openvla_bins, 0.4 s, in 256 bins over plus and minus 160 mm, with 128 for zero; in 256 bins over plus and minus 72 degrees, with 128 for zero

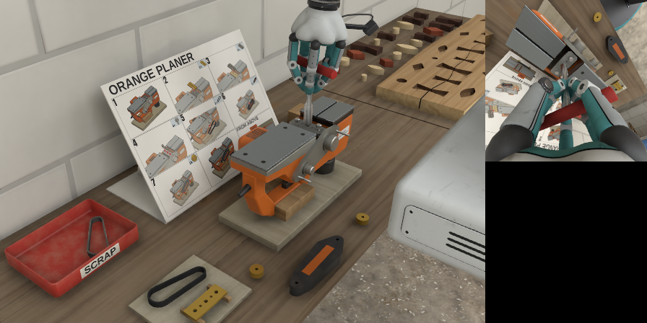R 134 -152 1045, -9 88 47, -75 25 -61, 4, tips 0 -10 147, 9 -2 148, 4 8 151, -6 9 146, -10 -3 147. Base. Camera 698, 0 -84 -54

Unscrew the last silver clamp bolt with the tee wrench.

127 107 115 127 150 139 42 128 128 128 128 128 129 127 128 127 127 128 127 127 127 129 128 128 128
